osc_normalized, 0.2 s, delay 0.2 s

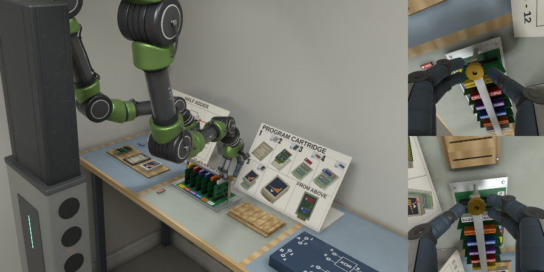R 571 -113 930, -2 0 -100, -100 3 2, 31, tips 0 -25 146, 12 24 146, -12 24 147. L 576 131 930, -1 0 -100, 91 -41 -1, 32, tips 0 25 145, 12 -24 147, -12 -24 147. Base. Camera -590 -1047 1754, 67 62 -41, 70 -71 5

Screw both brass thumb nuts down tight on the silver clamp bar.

[0.000, 0.000, 0.000, 0.000, 0.000, 0.000, 0.51, 0.000, 0.000, 0.000, 0.000, 0.000, 0.000, 0.000, 0.000, 0.000, 0.000, 0.000, 0.000, -0.005, 0.002, 0.005, 0.50, 0.000, 0.000, 0.000, 0.000, 0.000, 0.000, 0.000, 0.000, 0.000, 0.000, 0.000, 0.000]
